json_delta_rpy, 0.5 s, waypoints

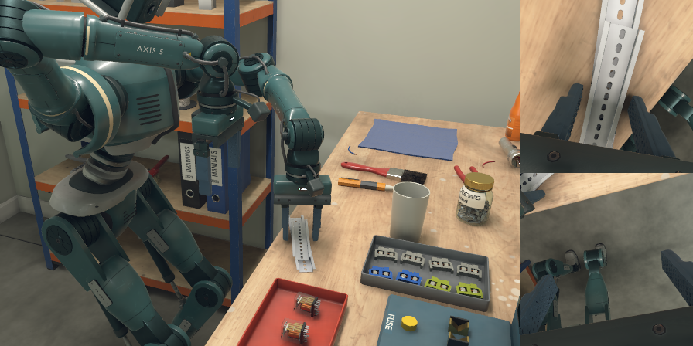R 401 -264 186, 0 0 -100, 0 -100 0, 110. L 522 -152 22, 4 -10 -99, -94 -33 0, 49. Camera 760 -1007 576, -32 84 -43, 93 36 0

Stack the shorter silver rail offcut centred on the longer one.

{"left": {"position": {"x": 0.0, "y": 0.0, "z": 13.0}, "grip": 0.54}}
